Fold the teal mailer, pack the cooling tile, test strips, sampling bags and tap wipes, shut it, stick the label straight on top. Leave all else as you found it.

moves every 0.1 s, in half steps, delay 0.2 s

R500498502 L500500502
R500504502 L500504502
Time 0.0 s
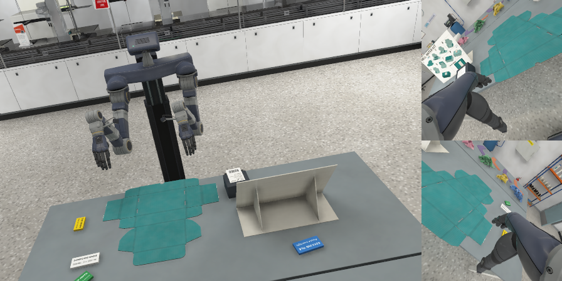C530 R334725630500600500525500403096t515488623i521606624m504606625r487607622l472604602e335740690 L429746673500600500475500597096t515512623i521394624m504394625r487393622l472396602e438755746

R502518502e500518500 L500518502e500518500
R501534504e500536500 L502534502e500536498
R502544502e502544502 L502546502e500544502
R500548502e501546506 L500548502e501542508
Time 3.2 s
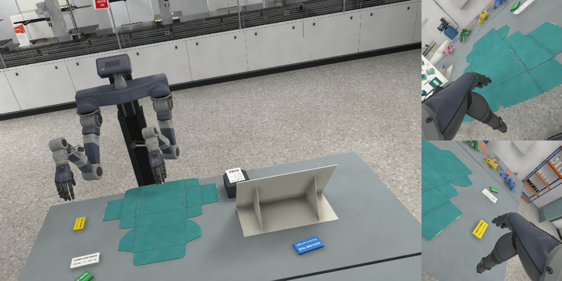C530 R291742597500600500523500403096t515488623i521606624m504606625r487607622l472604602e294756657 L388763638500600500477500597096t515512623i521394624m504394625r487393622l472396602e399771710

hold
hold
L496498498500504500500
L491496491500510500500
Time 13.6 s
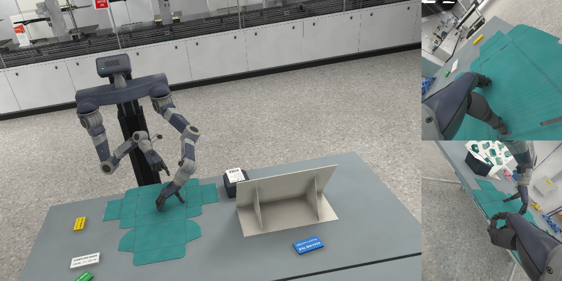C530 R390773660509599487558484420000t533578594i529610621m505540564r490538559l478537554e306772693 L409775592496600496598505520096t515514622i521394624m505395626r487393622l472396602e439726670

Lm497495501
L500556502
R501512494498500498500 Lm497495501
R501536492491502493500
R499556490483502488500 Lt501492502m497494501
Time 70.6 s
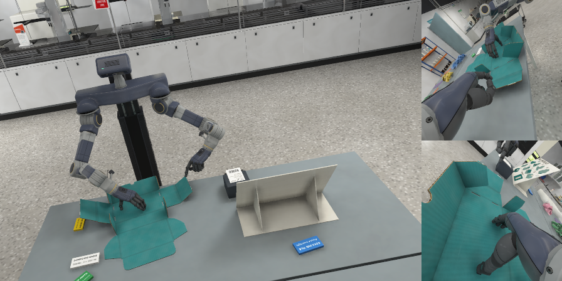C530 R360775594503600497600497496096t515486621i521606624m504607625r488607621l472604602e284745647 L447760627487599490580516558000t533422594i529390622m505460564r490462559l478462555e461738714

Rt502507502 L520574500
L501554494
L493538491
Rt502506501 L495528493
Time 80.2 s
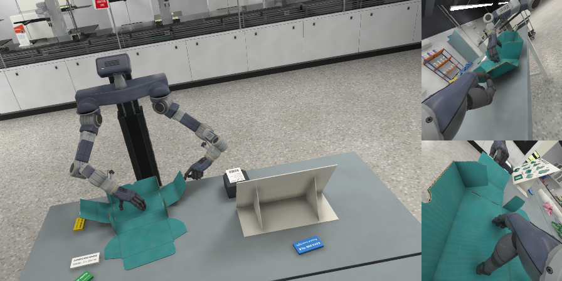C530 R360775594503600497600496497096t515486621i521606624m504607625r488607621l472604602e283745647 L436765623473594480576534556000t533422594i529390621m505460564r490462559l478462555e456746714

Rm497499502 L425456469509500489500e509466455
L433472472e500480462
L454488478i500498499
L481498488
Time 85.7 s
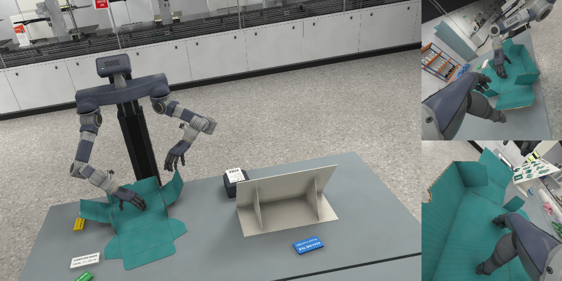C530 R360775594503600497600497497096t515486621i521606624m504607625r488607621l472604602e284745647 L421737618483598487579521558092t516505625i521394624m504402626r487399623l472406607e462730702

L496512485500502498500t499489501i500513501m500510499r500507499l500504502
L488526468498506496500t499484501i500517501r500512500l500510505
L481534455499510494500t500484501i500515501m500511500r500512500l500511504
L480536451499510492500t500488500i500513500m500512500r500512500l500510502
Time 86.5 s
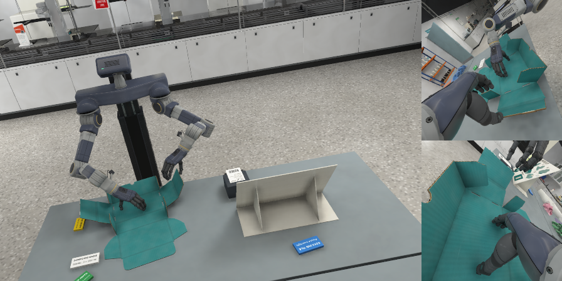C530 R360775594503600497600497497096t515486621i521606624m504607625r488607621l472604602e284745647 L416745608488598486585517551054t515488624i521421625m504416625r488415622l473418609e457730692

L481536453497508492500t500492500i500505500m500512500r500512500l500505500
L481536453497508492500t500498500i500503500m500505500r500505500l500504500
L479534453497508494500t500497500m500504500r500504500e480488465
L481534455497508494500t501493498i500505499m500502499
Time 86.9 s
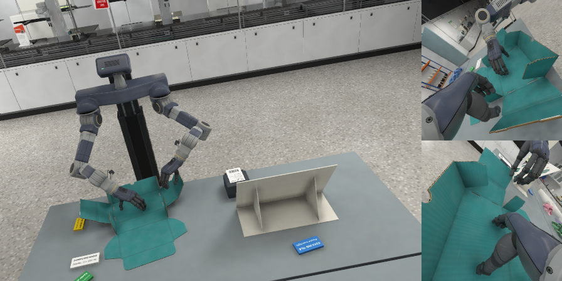C530 R360775594503600497600497497096t515486621i521606624m504607625r488607621l472604602e284745647 L411753598493599485589513544030t515476625i521431625m504431625r488430622l473428609e452729684

L481536455497510494500t500498500i500501500m500501500
L481536453499510494500
L486532452499508494500
L492526451497506494500i500499500
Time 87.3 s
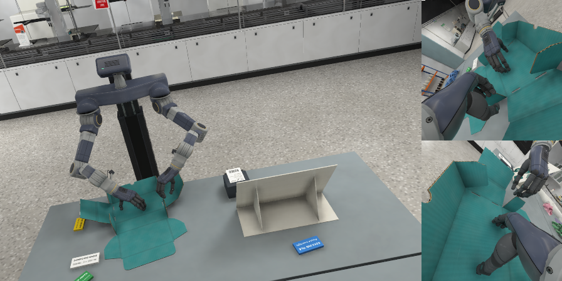C530 R360775594503600497600497497096t515486621i521606624m504607625r488607621l472604602e284745647 L407760589497598483593510537023t515472624i521434625m504433625r488432622l473430609e446726676

L497518459
L501510478
hold
hold
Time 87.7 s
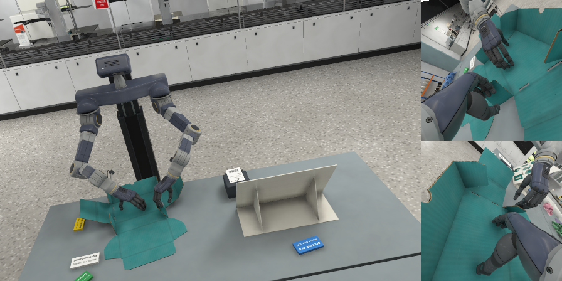C530 R360775594503600497600497497096t516486621i521606624m504607625r488607621l472604602e284745647 L405763581499598481594507533026t515474625i521433625m504432625r488432622l473430609e440724670

hold
hold
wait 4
L500506498
hold
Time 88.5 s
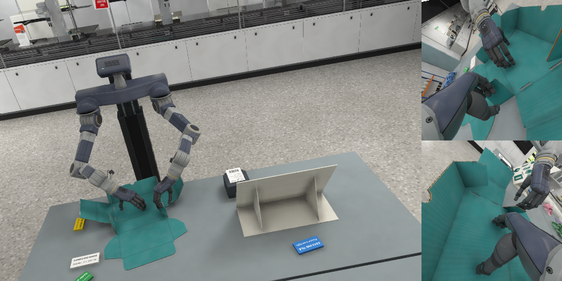C530 R360775594503600497600497497096t515486621i521606624m504607625r488607621l472604602e284745647 L405763581499598481594507533026t515474625i521433625m504432625r488432622l473430609e440724670

hold
L503504494
hold
hold
Lt500494500i500504500m500505500r500505500l500505500
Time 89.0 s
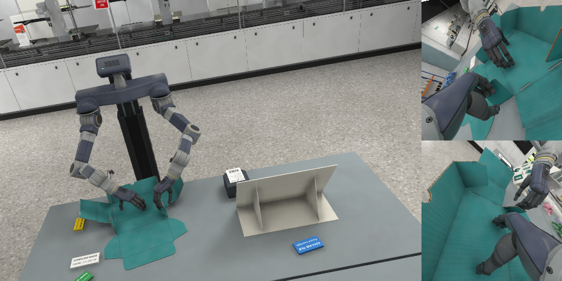C530 R360775594503600497600497497096t515486621i521606624m504607625r488607621l472604602e284745647 L405764581499598481594507533026t515474625i521433625m504432625r488432622l473430609e440724671

hold
Lt500495500i500504500m500505500r500505500l500505500
Lt500495500i500504500m500505500r500505500l500505500
Lt500495500i500504500m500505500r500505500l500505500
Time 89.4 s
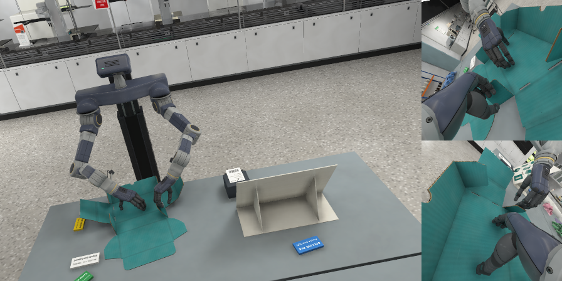C530 R360775594503600497600497497096t515486621i521606624m504607625r488607621l472604602e284745647 L405764581499598481594507533017t515469625i521436625m504437625r488437622l472434609e440724671

Lt500495500i500504500m500505500r500505500l500505500
Lt500495500i500505500m500505500r500505500l500505500
Lt500495500i500505500m500505500r500505500l500505500
Lt500495500i500505500m500505500r500506500l500505500
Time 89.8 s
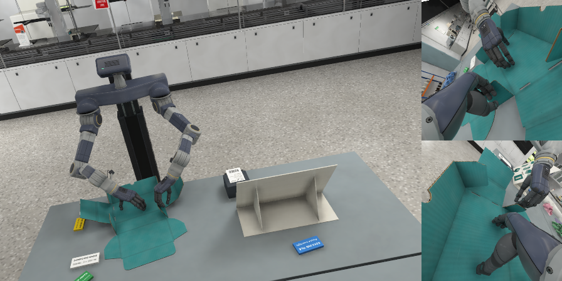C530 R360775594503600497600497497096t515486621i521606624m504607625r488607621l472604602e284745647 L405764581499598481594507533006t515463625i521441625m504443625r488442622l472441609e440724671

Lt500496500i500505500m500504500l500504500
Lt500498499i500503500m499500500
Lt501491497i499504498m500502499
Lt502481493i499509496m500504498
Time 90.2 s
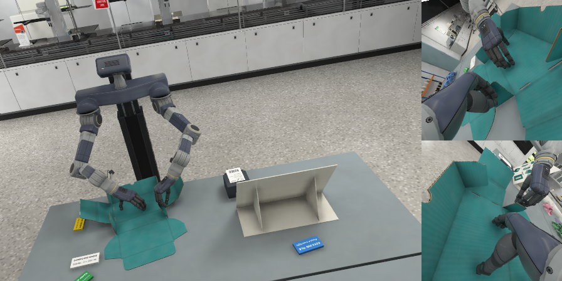C530 R360775594503600497600497497096t515486621i521606624m504607625r488607621l472604602e284745647 L405764581499598481594507533000t515458625i521446626m504449625r488449622l472446609e440724671

Lt503474488i499513494m501507497
hold
hold
Lm500506497
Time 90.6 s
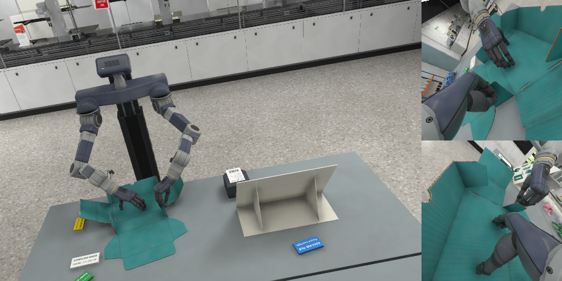C530 R360775594503600497600497497096t515486621i521606624m504607625r488607621l472604602e284745647 L405764581499598481594507533000t515453623i522447625m504450625r488449622l472447609e440724671

hold
L500504496
L498502500
L498500504500500498500
L497498510498500496500
L492498513496500496500
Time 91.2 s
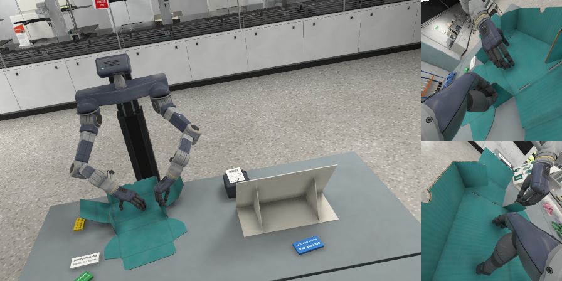C530 R360775594503600497600497497096t516486621i521606624m504607625r488607621l472604602e284745647 L405763582500598481594507533000t515452623i523447625m504450625r488449622l472447609e441725672

L492498519496500496500
L489500525496500496500e523510525
L489502527496500496500
L487506527495500495500
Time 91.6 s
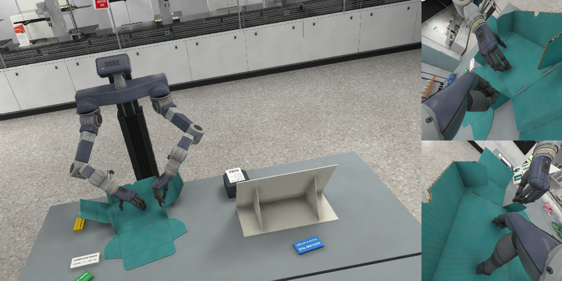C530 R360775594503600497600497497096t515486621i521606624m504607625r488607621l472604602e284745647 L403761588504597477594504533000t515452623i523447625m504450625r488449622l472447609e446727676

L487510527495498493500
L487514529496498496500
L489518527494500497500
L491520523494500497500
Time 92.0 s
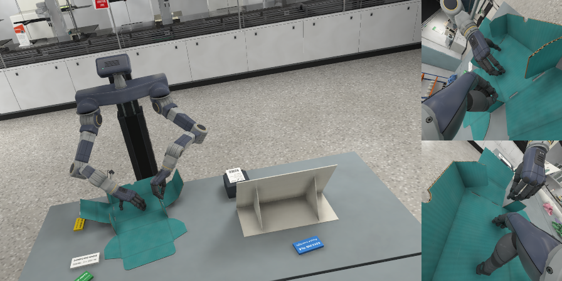C530 R360775594503600497600497497096t515486621i521606624m504607625r488607621l472604602e284745647 L400762595508596473594502534000t515452623i523447625m504450625r488449622l472447609e449731683

L493524521496500498500
L494526517496500498500
L496526514496500500500e505514523
L497526510494500499500
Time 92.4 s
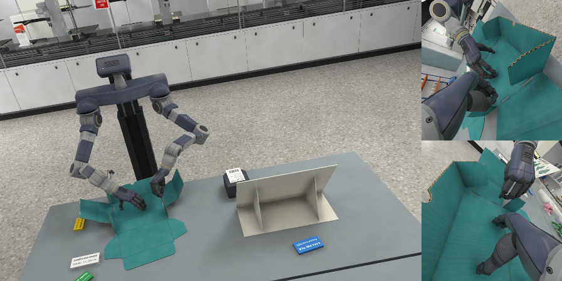C530 R360775594503600497600497497096t515486621i521606624m504607625r488607621l472604602e284745647 L398766601510594468594501534000t515452623i523447625m504450625r488449622l472447609e451737689

L497526506490500497500
L498528504490500497500
L500526500494500497500
L500522496
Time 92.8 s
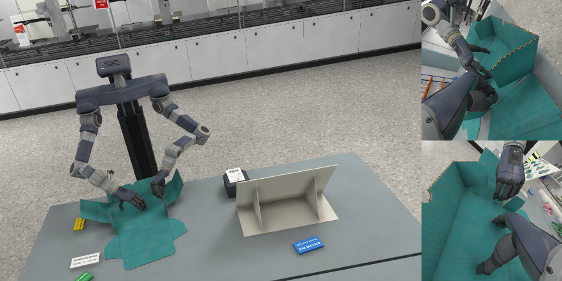C530 R360775594503600497600497497096t515486621i521606624m504607625r488607621l472604602e284745647 L397771603512592462594502534000t515452623i523447625m504450625r488449622l472447609e451741694

L501518494
L501516494
hold
hold
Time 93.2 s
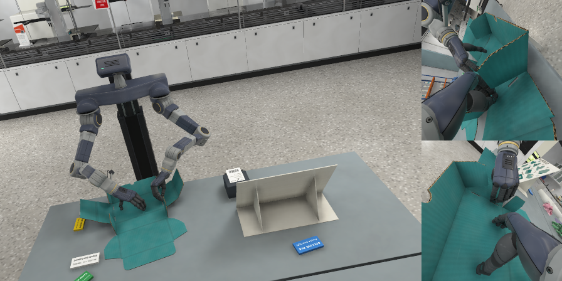C530 R360775594503600497600497497096t515486621i521606624m504607625r488607621l472604602e284745647 L397774604512591461594502534000t515452623i523447625m504450625r488449622l472447609e450742696

hold
hold
hold
hold
hold
hold
hold
hold
hold
hold
hold
hold
hold
hold
Rm498496503
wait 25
L503504494506502503500t503483492i498510496m500503498r500498500l500499500
L505496493509502505500t501498497i498501498m500495499r500492500l499493501
L505488491509500505500t500515501i499490500m500488500r500489500l500487500
L505486493509500505500t500521502i500487500m500484501r500486500
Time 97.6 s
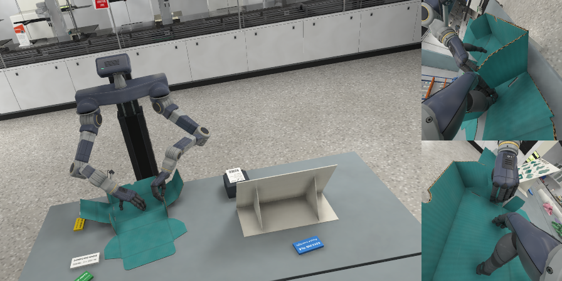C530 R360775594503600497600497497096t515486621i521606624m504607625r488607621l472604602e284745647 L397774604511592463594503533000t515452623i523446626m504450625r488448622l472446609e451742694

L503486494511500505500i500489500l501493500
L503486494511502505500t500510501i499494500r500494500l501494500
L503488492509502505500
L505488493509500507500
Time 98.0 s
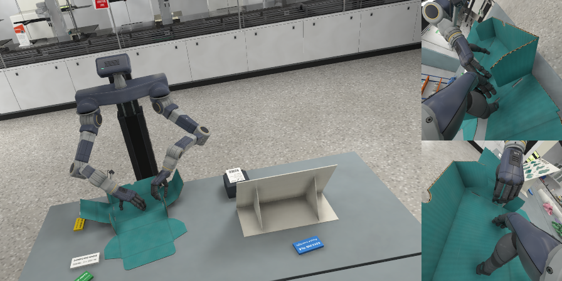C530 R360775594503600497600497497096t515486621i521606624m504607625r488607621l472604602e284745647 L397770604507595470594504534023t515471624i522434625m504433625r488434622l472434610e451738691

L505488495509500507500
L503486492509500505500
L503486492509500505500
L505490489509502505500
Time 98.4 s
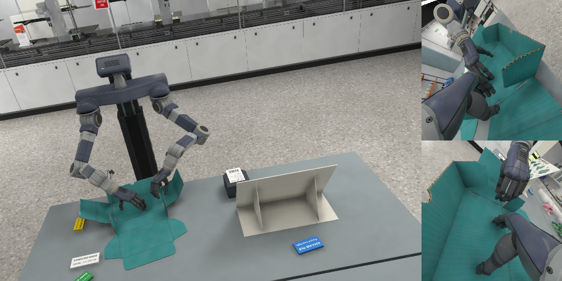C530 R360775594503600497600497497096t515486621i521606624m504607625r488607621l472604602e284745647 L398766604502597476594506533026t515473624i521433625m504433626r488432622l473430609e451736688

Rm497496503 L512496465
L519502440e487470460
L523504428
L525504426
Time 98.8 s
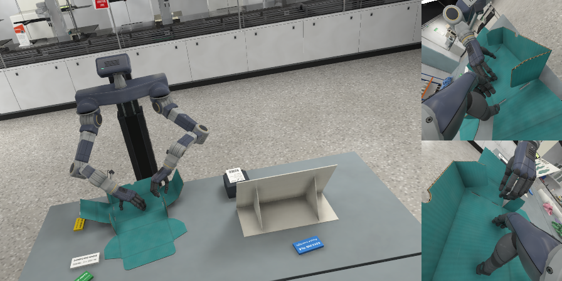C530 R360775594503600497600497497096t515486621i521606624m504607625r488607621l472604602e284745647 L399763599499598481594507533026t515473624i521433625m504433626r488432622l473430609e449731682

L523506428
L522506432
L513504457
L506504483500498500500
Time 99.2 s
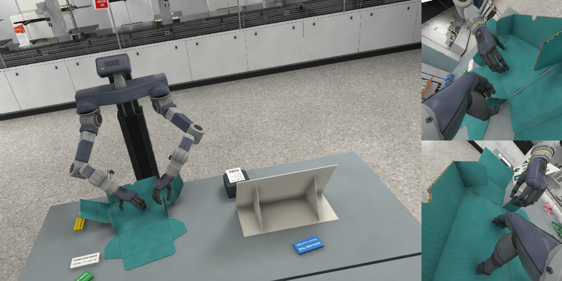C530 R360775594503600497600496497096t516486621i521606624m504607625r488607621l472604602e284745647 L404763584499598481594507533026t515473624i521433625m504433626r488432622l473430609e441724671

hold
hold
hold
Lt500494500i500504500m500506500r500505500l500505500
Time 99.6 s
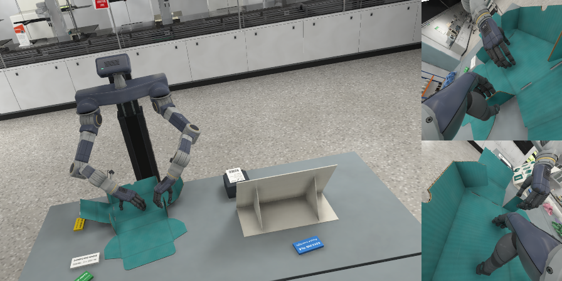C530 R360775594503600497600496497096t516486621i521606624m504607625r488607621l472604602e284745647 L405763581499598481594507533026t515473624i521433625m504433626r488432622l473430609e440723670

hold
Li500504500m500506500r500506500l500505500
Lt500496500i500504500m500506500r500506500l500505500
Lt500496500i500504500m500506500r500506500l500506500
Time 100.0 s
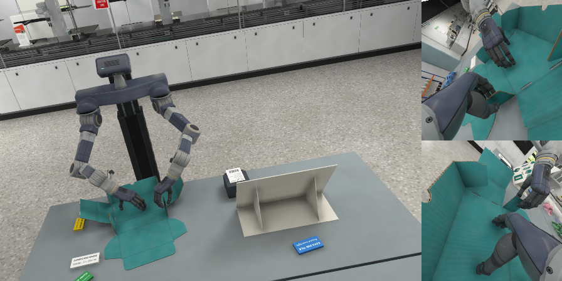C530 R360775594503600497600496497096t516486621i521606624m504607625r488607621l472604602e284745647 L405763581499598481594507533015t515468624i521436625m504438626r488437622l473435609e440723670

Lt500496500i500504500m500506500r500506500l500506500
Lt500496500i500504500m500506499r500506500l500506500
Lt500496500i500504500m500506499r500506500l500506500
Lt500495500i500505500l500505500
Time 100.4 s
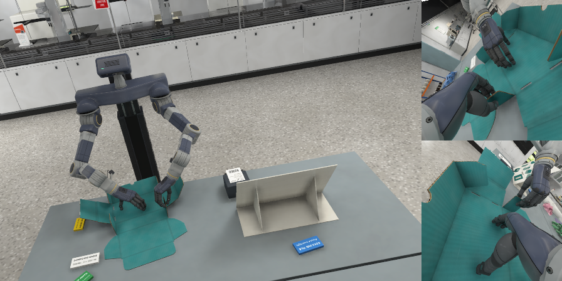C530 R360775594503600497600496497096t516486621i521606624m504607625r488607621l472604602e284745647 L405763581499598481594507533005t515463624i521441625m504446626r487445622l472442610e440723670

Lt500500499i500505500m501500500
Rm496496503 Lt500500499i500505500
Lt501490497i500503499m501503499r500502499l500503500
Lt503473490i499510495m500508497r501504498
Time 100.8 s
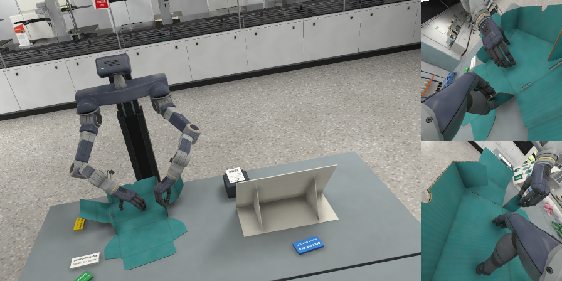C530 R360775594503600497600496497096t516486621i521606624m504607625r488607621l472604602e284745647 L405763581499598481594507533002t515464625i521447626m504447626r487448622l472447610e440723670

Lt505460480i499517491m500512494r501506497
Lt506458476i499520489m501513492r501508496
hold
Lm503513492
